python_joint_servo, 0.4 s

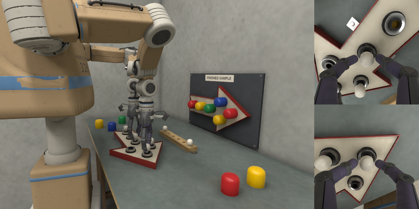R joints 100 -10 -125 94 -53 6 -48, 316 -40 63, 0 0 -100, -47 -88 0, 32, tips 0 -25 146, 0 24 146. L joints 89 8 -111 109 -70 -8 62, 293 108 63, 0 0 -100, 62 79 0, 32, tips 0 25 146, 0 -24 147. Torso joints 560. Base. Camera 154 -757 351, 27 95 -16, 96 -27 0
right.servo_j([1.738, -0.174, -2.176, 1.648, -0.926, 0.106, -0.840])
right.gripper.move(0.032)
right.move_thumb(0.000, -0.025, 0.146)
right.move_index(0.000, 0.024, 0.146)
left.servo_j([1.561, 0.136, -1.938, 1.901, -1.224, -0.137, 1.080])
left.gripper.move(0.032)
left.move_thumb(0.000, 0.025, 0.146)
left.move_index(0.000, -0.024, 0.147)
torso.move(0.560)
base.move(0.000, 0.000, 0.000)

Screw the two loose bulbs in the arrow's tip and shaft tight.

right.servo_j([1.740, -0.170, -2.174, 1.647, -0.928, 0.114, -1.774])
right.move_index(0.000, 0.023, 0.146)
left.servo_j([1.571, 0.135, -1.945, 1.904, -1.217, -0.130, 1.979])
left.move_index(0.000, -0.023, 0.147)
torso.move(0.559)
